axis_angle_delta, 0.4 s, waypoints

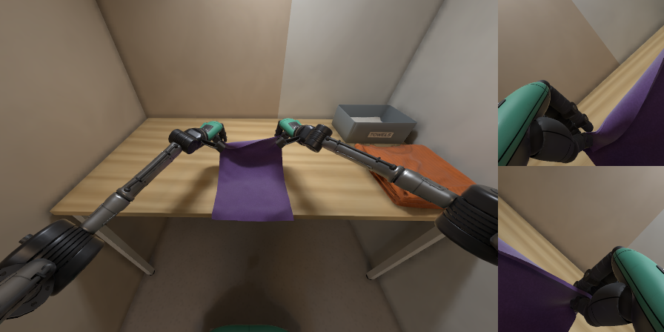R 729 -121 139, 50 17 -85, 80 28 53, 0, tips 15 44 124, 22 52 126, 3 49 126, -12 46 122, -27 48 109. L 723 109 130, 50 -18 -85, -79 31 -53, 0, tips 15 -39 125, 22 -55 127, 3 -49 127, -13 -47 122, -28 -49 109. Base. Head 0 34. Camera 143 0 505, 75 0 -66, 0 -100 0

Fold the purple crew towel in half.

right position: -2.6 0.0 0.9; rotation: -0.33 0.94 0.02 1.6; thumb: 0.6 4.0 -2.6; index: -0.4 -2.7 -1.4; middle: 0.2 -1.3 -0.8; ring: 0.0 0.1 0.0; little: 0.0 0.1 0.0
left position: -2.0 0.0 0.8; rotation: 0.31 0.95 -0.01 1.5; thumb: 0.7 -4.4 -2.7; index: -0.3 2.8 -1.5; middle: 0.3 1.5 -1.0; little: 0.0 0.0 0.0
base: 0.0 0.0 0.0
